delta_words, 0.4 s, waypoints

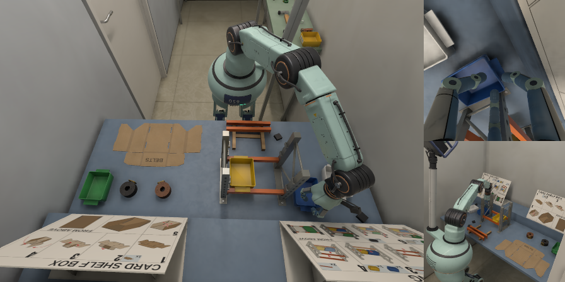R 366 764 185, 0 100 0, -91 0 -41, 33, tips 0 -25 146, 21 12 146, -21 12 146. Base. Camera 842, -2 86 52, 100 2 0

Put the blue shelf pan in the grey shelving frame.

R left 1 down 22 away 2 tipaway 0 close 10t500505500i495497500m505497500 B500500500
